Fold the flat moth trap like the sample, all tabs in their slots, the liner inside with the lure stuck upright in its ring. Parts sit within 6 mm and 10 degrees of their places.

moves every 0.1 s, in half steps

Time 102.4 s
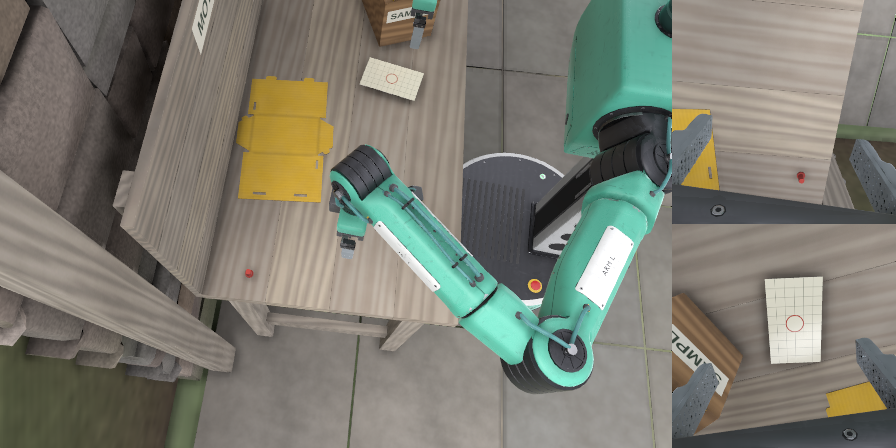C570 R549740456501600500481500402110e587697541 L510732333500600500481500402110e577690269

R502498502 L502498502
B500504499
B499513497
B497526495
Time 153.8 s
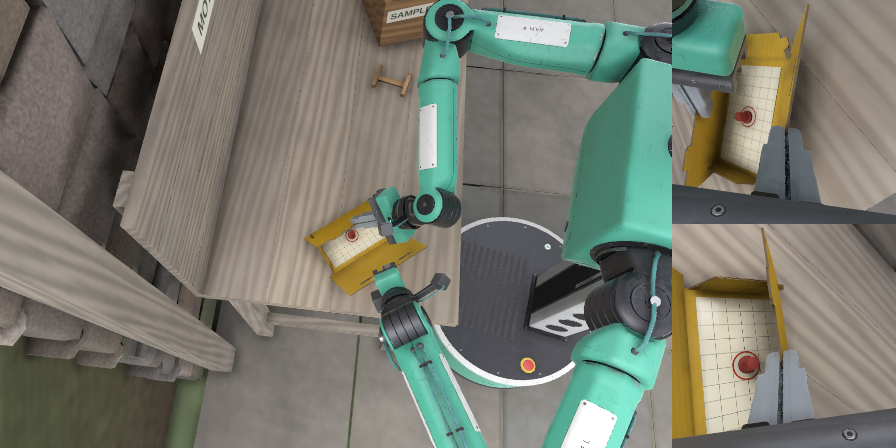C570 R513772348430571512454443568001e559715433 L530768322496574567544562435001e569707202

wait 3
R504502502
R504500502502500498515
hold
hold
L504498502
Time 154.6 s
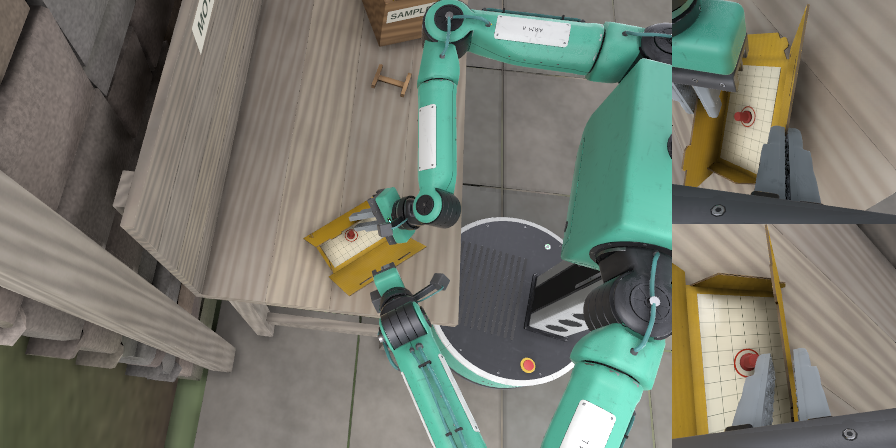C570 R514773348431571512453443568016e559715433 L529768322496574567544562435001e568707202

R504494502
R514486499
R524476499
R536468498498500500500
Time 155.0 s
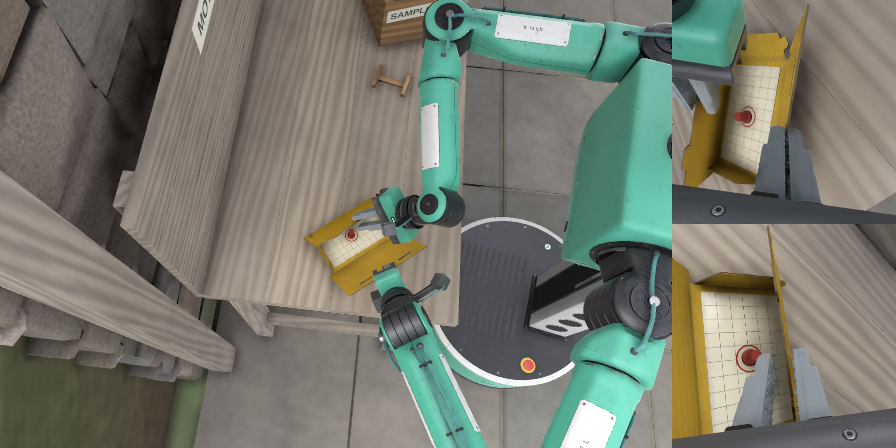C570 R516770348431572512453443568016e559714433 L529768322496574568544562435001e569707202

R546464503496500496500 L504500502
R568472524489500489500 L504502502
R583484541485502481500 L502502502498500498500
R575494544485502481500 L497494510490500493500
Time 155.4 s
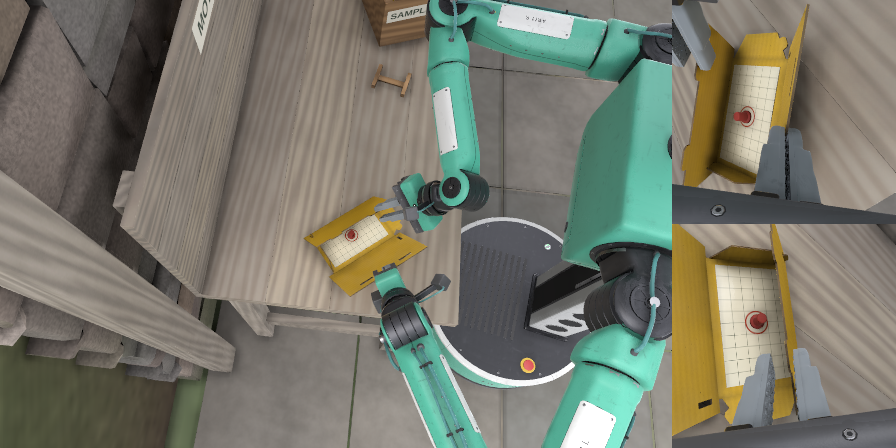C570 R529764352437577507450452572016e562713442 L530768322496574567544562435001e569707202

R554498533487502485484 L491488517479500487500
R540502526489502487500 L487486521475500483500
R538504526489502489500 L487486521475500483500
R536506526489502489500 L487488523475500483500
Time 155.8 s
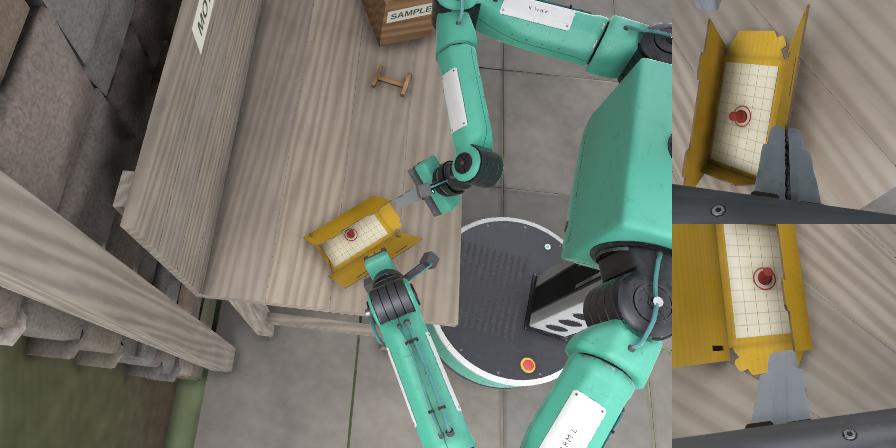C570 R539765358445584501446464576000e566716451 L527765326504583555549546426001e557705209

R533508524489502489500 L487490523475500483500
R529510522489500489500 L487490523475500483500e439476558
R525512521491500488500 L487492523477498483500e443474561
R523514519489502489500e522512533 L487494525477498483500e444478563
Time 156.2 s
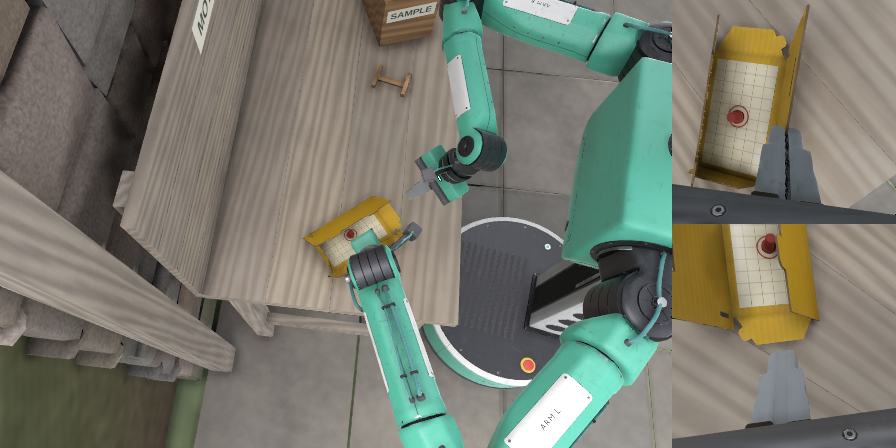C570 R545767363452588495444474579000e571719459 L524763330514591540554527420001e545700221

R521516517489502489500 L487496523477500483500
R517518513489500491500 L487498525475500483500
R513522511489500491500 L487500523477500483500
R508522508489502489500 L489496513487500485500
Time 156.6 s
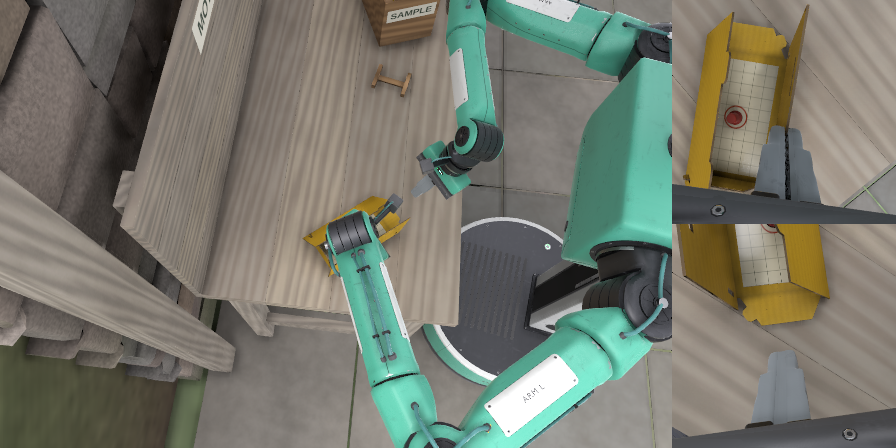C570 R548771366459591488443485581000e576723466 L521762335525594524556506417001e535696234

R504524504489502489500 L492494498499500488500
R500526498489500491500 L494490492505500490500
R500528496490500493500 L494488492508500492500
R498526496492502492500 L494490494506500492500
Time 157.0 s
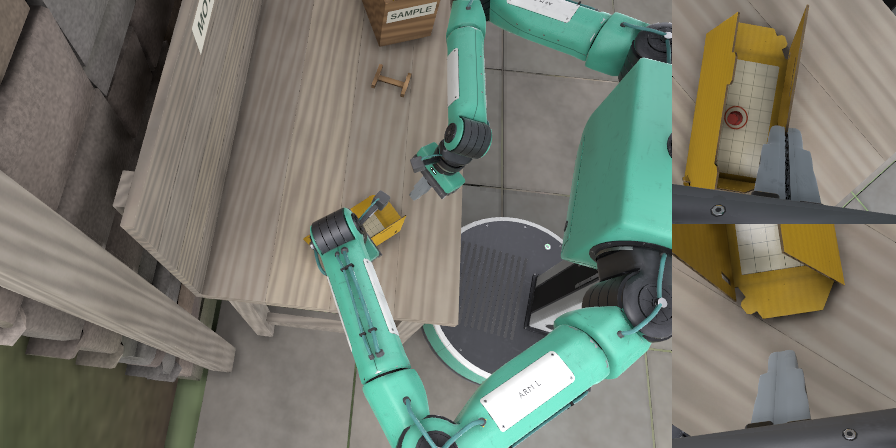C570 R548777366466592481443496582000e580728469 L518760335532591526556504417001e535697235

R496520496494502494500 L496492496504500494500
R498510498496500496500 L500494498
hold
hold
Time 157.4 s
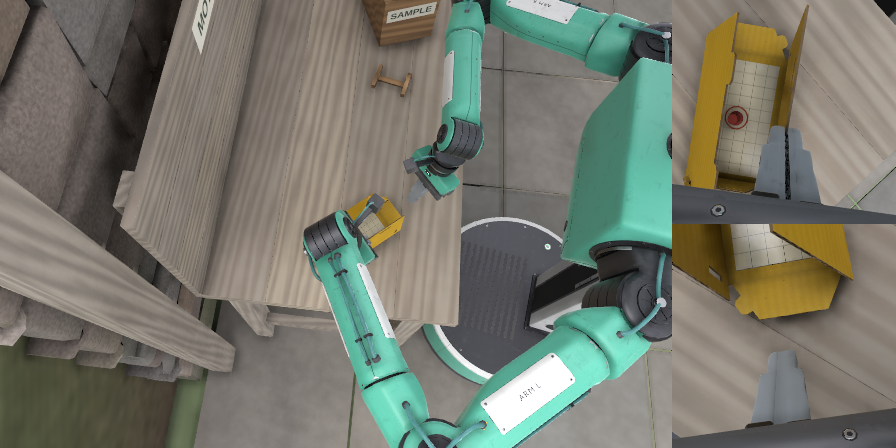C570 R547780366469593479443500582000e581730469 L518759334534590527556504417001e535698234

hold
R500508498
R498520496
R492526492
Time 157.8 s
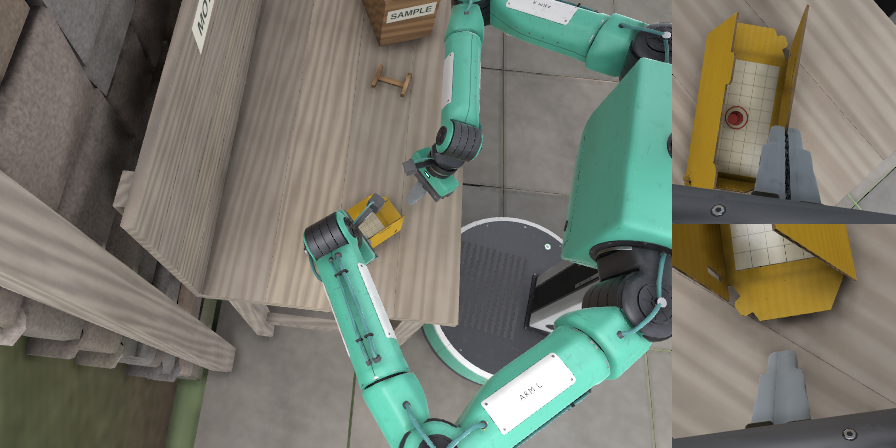C570 R547782365469593479443500582000e581732469 L518759334534590527556504417001e535698234

R487528489
R481526485500502500500
R479520483
R483510487
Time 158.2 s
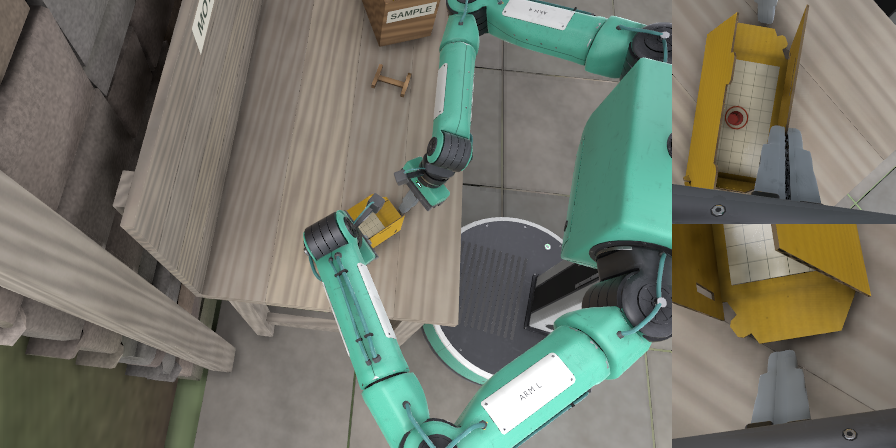C570 R543788362469593479444500583000e579735465 L518759334534590527556504417001e535698234

R488500493
R494496494
R496496496
R498492500
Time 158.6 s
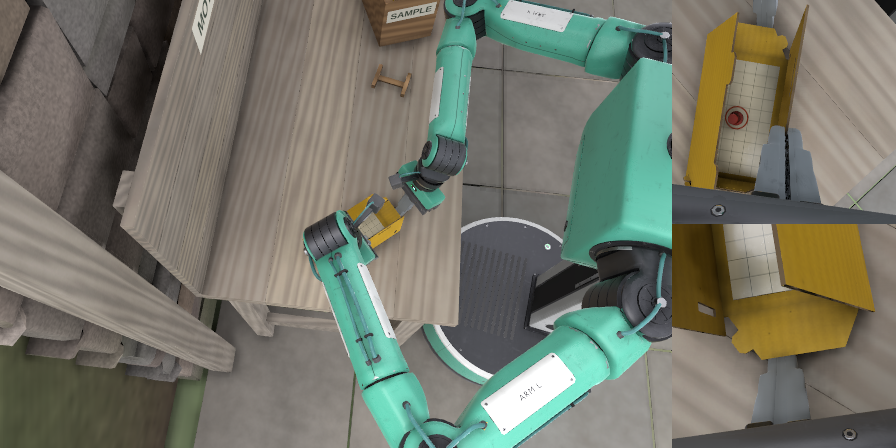C570 R541788360469593479444500583000e578735463 L517759334534590527556504417001e535697234

R498486500
R498482500
R496482498500500502500e494484498 L504500502
R492486498496500506500 L508504504498500502500
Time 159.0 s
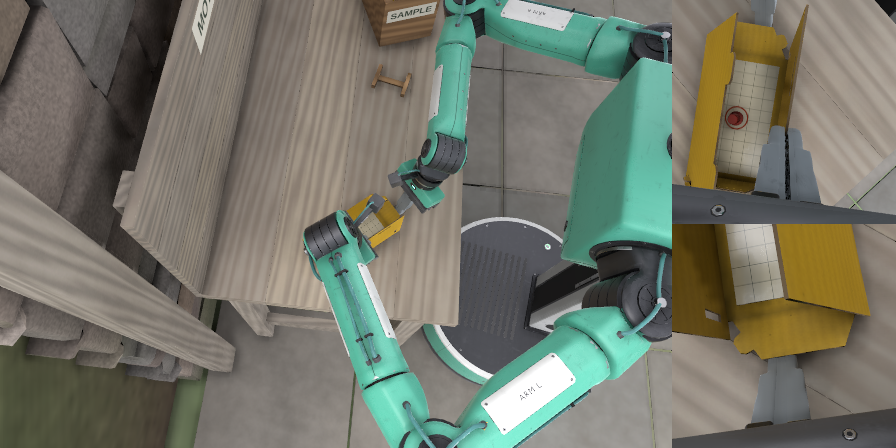C570 R540785360469593479444500583000e577733463 L517759334534590527556504417001e535697234

R488492497493500510500 L512508507496500506500
R486500497489500517500 L515512509494500508500
R486504495487500521500 L515512511492502508500
R486506495487500519500 L511510511490502505500
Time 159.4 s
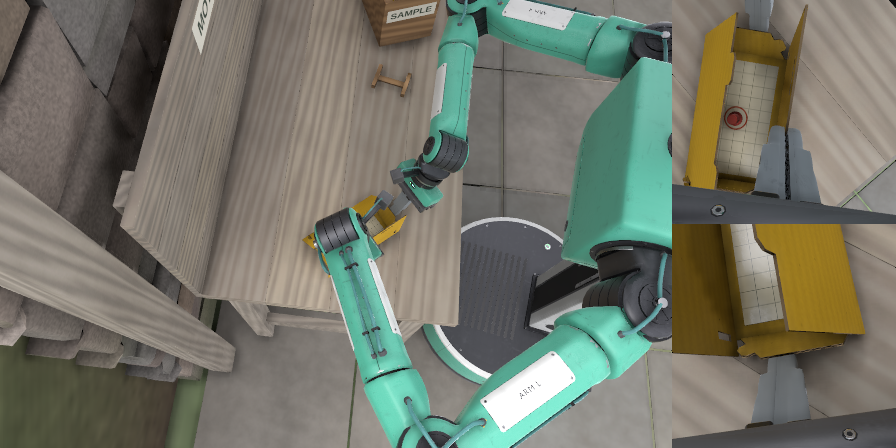C570 R537785359460587473444500583000e580736465 L520761335528593524556504417001e535696235

R484502493489500517500 L503506512490502499500
R486498495493500512500 L499504510492500494500
R490498495494500508500 L498504508494500494500
R494498496 L502504504496502496500
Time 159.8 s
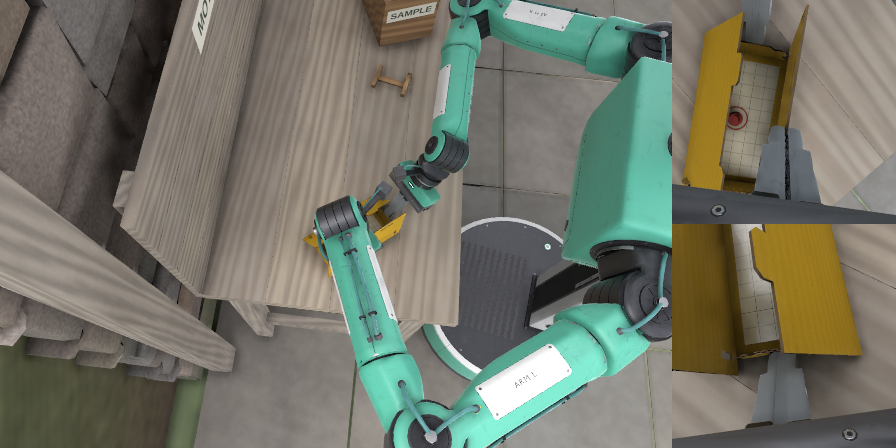C570 R534785358452581467444500583000e582739466 L519761337529594518556498417001e532695240

hold
R502498500500500502500
hold
hold
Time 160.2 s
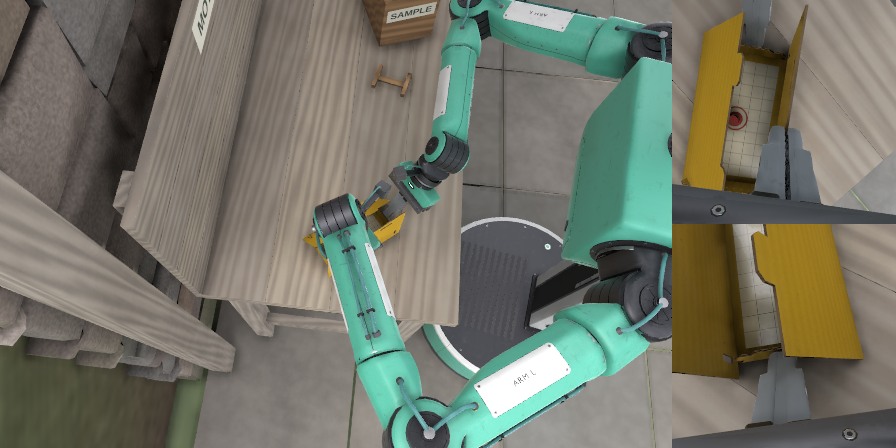C570 R533785357451581467444500583000e582739467 L519761338530594517556497417001e532695241

hold
R500500500 L498504506494500494500
L495506512487500491500
L491506519481500487500
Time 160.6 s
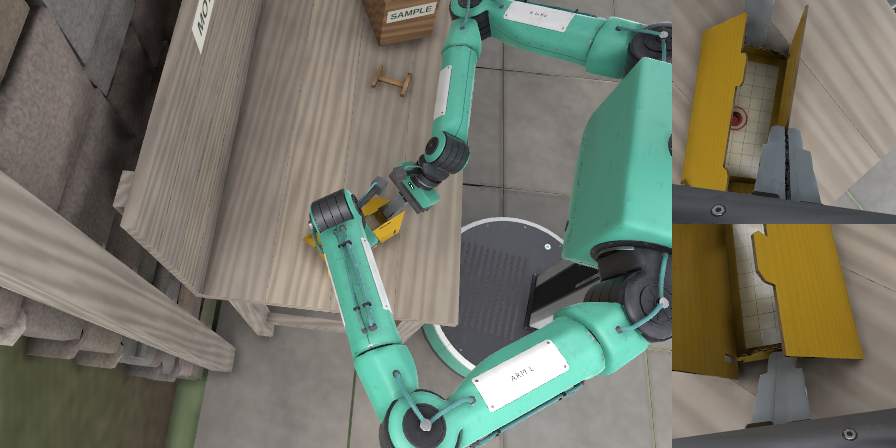C570 R533785357451581467444500583000e582739466 L518762339532594513556492417001e530695244

L491508521479500485500
R500498500 L491510521479502485500
L491510521479502485500
L493510516481500487500
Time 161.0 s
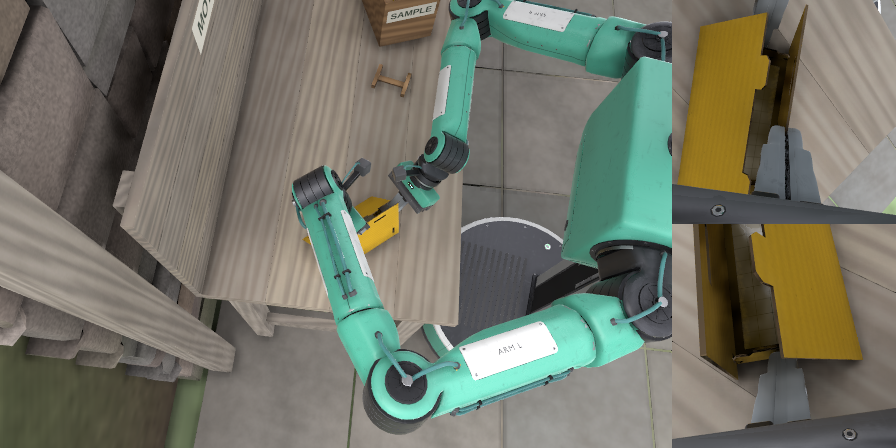C570 R533785358451581467444500583000e582739466 L515762343542591499554474420001e524695258

L495510512485500491500
L497510510488500493500e489502545
L497510510488500493500
L497510510487502491500
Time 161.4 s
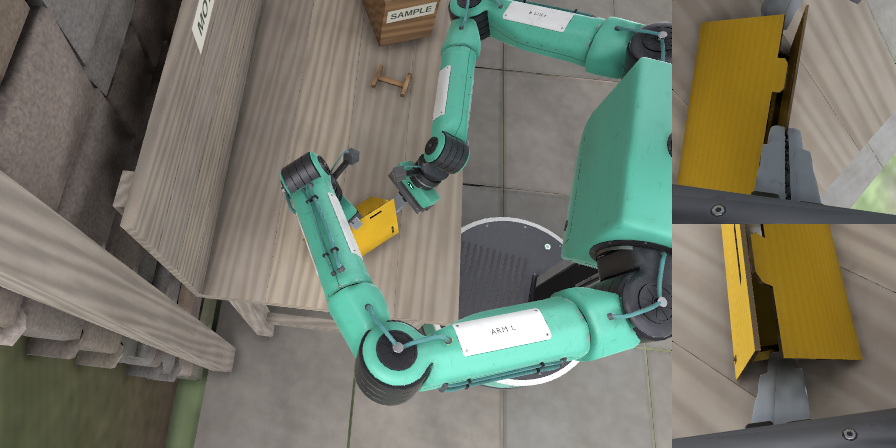C570 R533785358451581467444500583000e582740466 L514764346548587490552462424001e522695267

L497510510487502491500
L497512510488500493500
L496510508490500493500
L498510506492500492500
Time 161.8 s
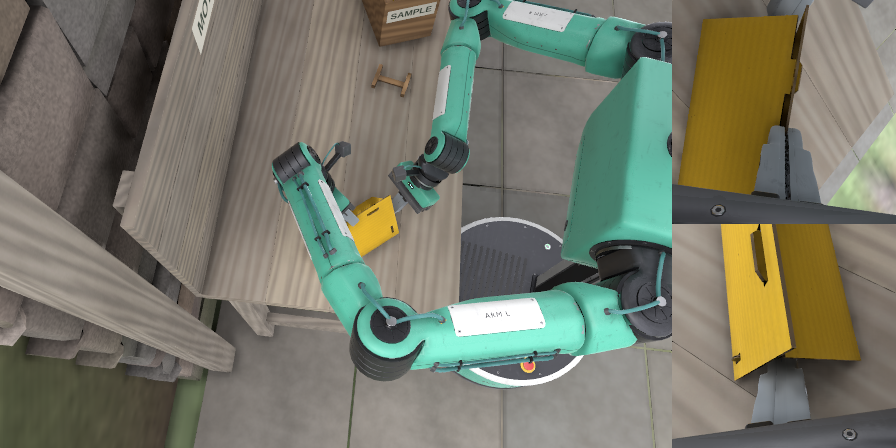C570 R533785358451581467444500583000e582739466 L512765348553583482549452427001e520696276

L498510506494500494500
hold
hold
L502506502500500500500
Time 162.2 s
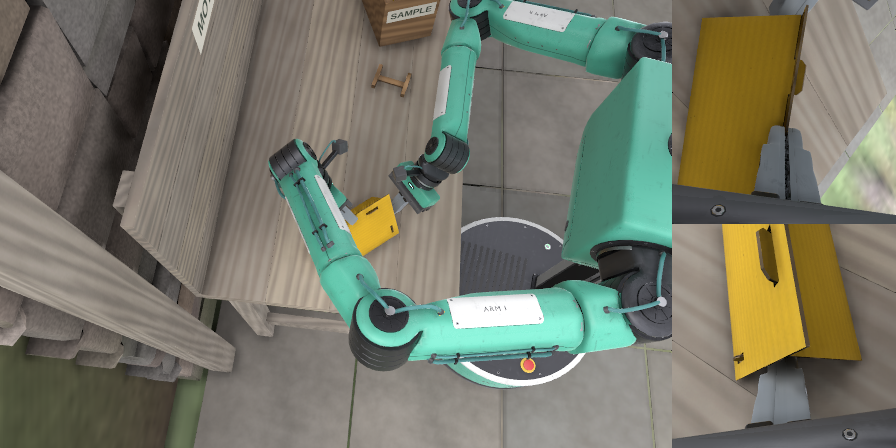C570 R533785357451581467444500583000e582740466 L512765349555581479548449429001e520697279

R500500500
hold
hold
L502504502
L502502502500500500515
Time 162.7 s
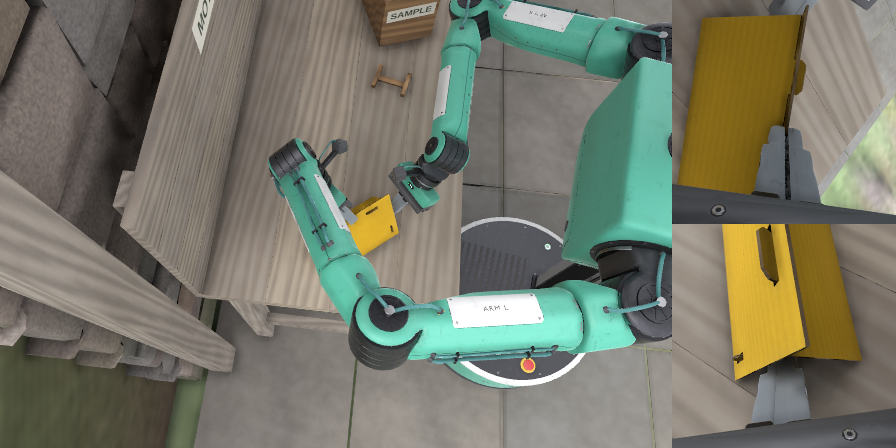C570 R533785357451581467444500583000e582740466 L512765349555581479548449429002e520697279

hold
L504500500
hold
R506496500 L502494500
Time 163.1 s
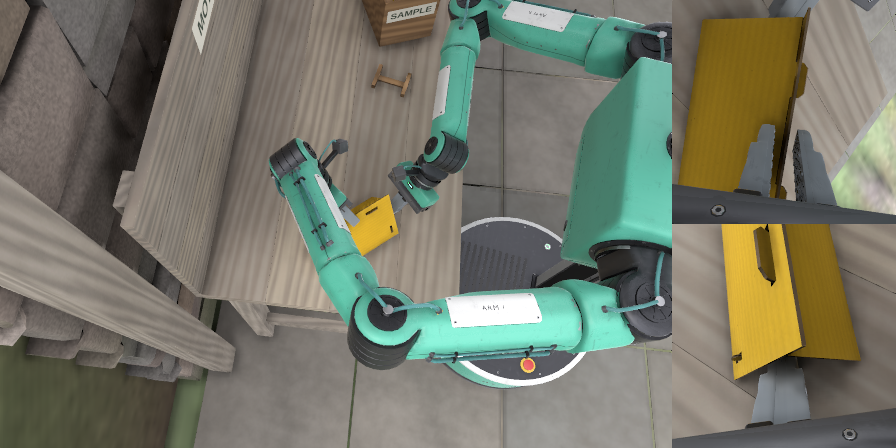C570 R533785357451581467444500583000e582740466 L512766349555581479548449429016e520697279

R512494505 L494488502
R521488513 L488480505
R535480524 L486470507
R548468531500500500540e522480537 L488464507500498500534
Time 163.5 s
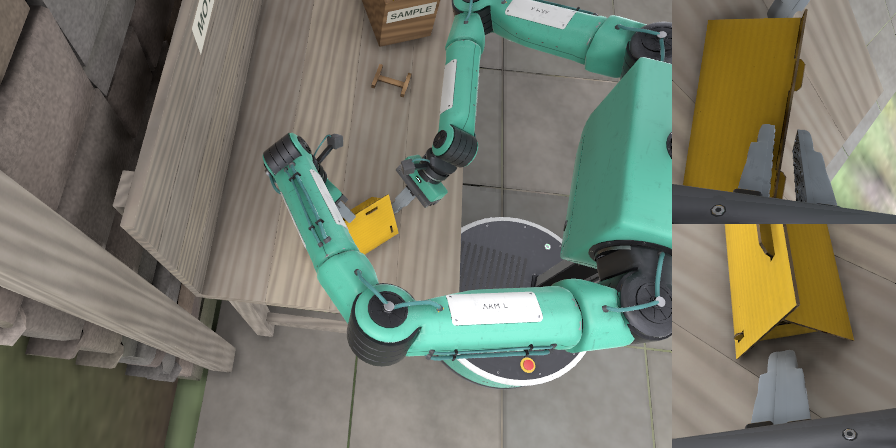C570 R538782361451581467444500583000e584739470 L509761350555581479548449429016e520696280

R552446533500500500540e520466537 L492456504
R546426527500500500540e514456533 L496450502
R533424520500500500534e505454522 L498452500
R521440511 L500464498
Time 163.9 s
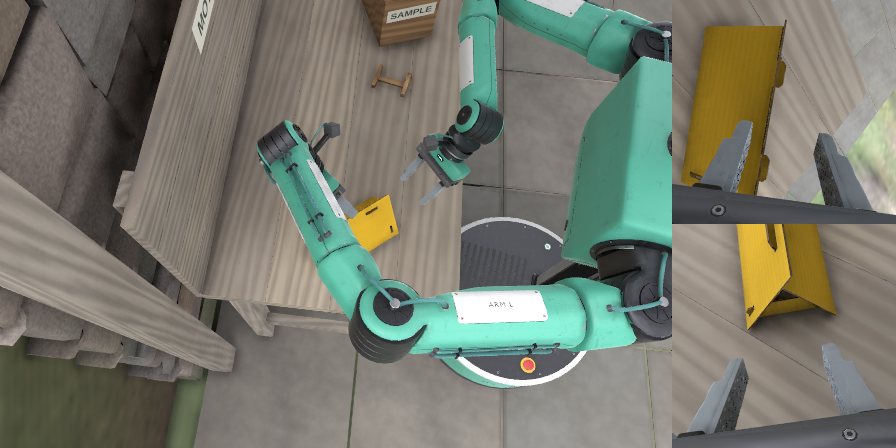C570 R547768367451581467444500583059e587730476 L508752351555581479548449429050e520691280

R510466505 L502480498
L502492500
hold
L502498500
hold
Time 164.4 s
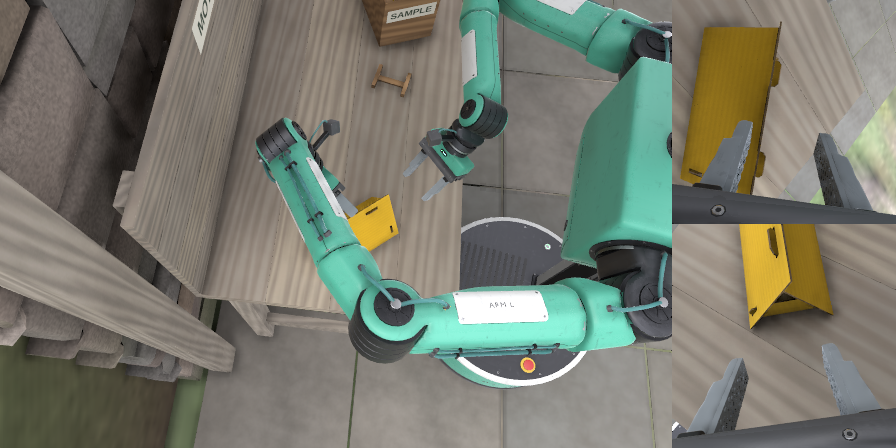C570 R547765367451581467444500583059e587728477 L508750351556580479548448429050e521690280

hold
R502498498
R500498496 L502498498
hold
hold
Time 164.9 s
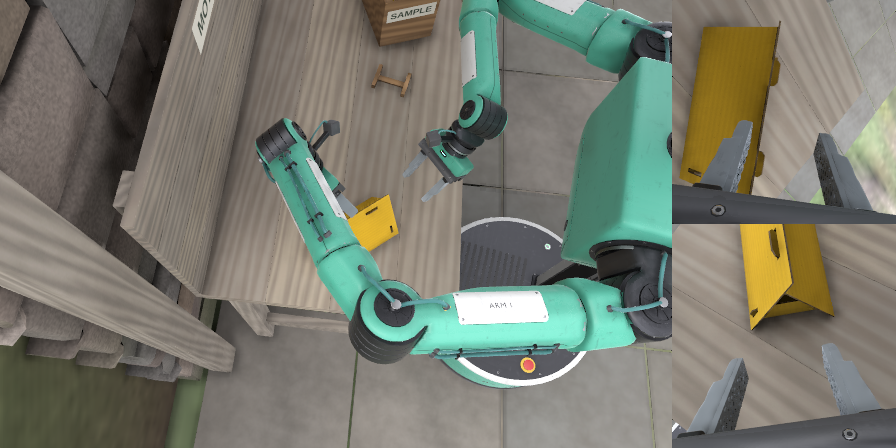C570 R547765367451581467444500583059e587728477 L508750350556580479548448429050e521690280

hold
hold
hold
hold
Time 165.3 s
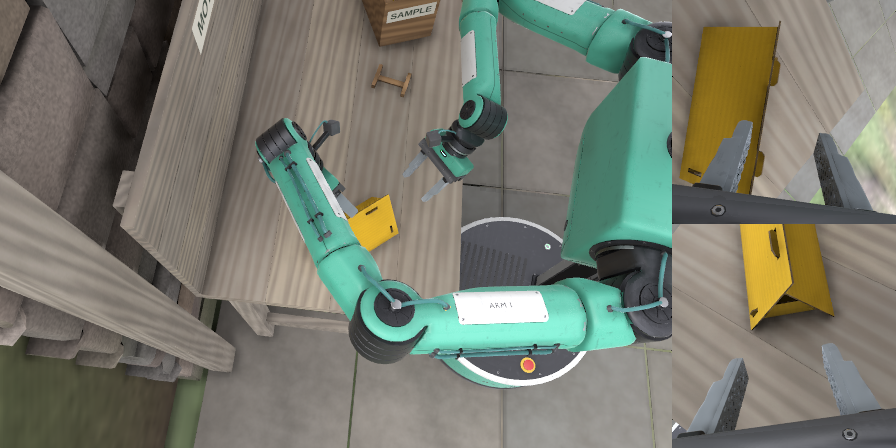C570 R547765367451581467444500583059e587728477 L508750350556580479548448429050e521690280

hold
hold
hold
hold
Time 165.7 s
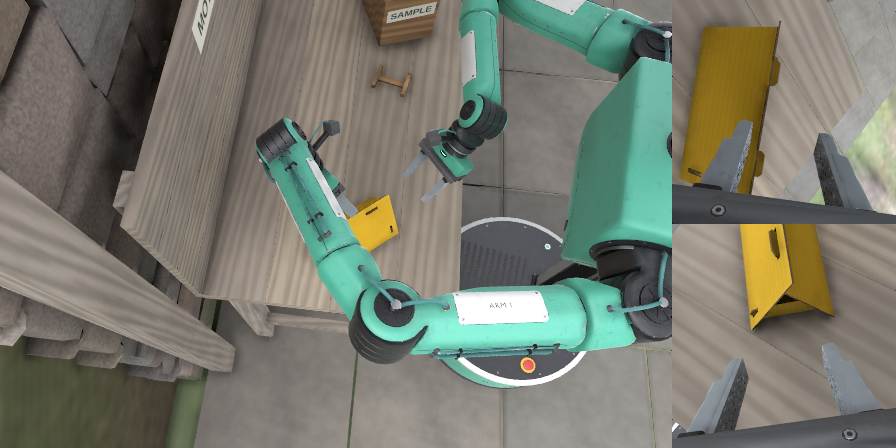C570 R547765367451581467444500583059e587728477 L508750350556580479548448429050e521690280

done
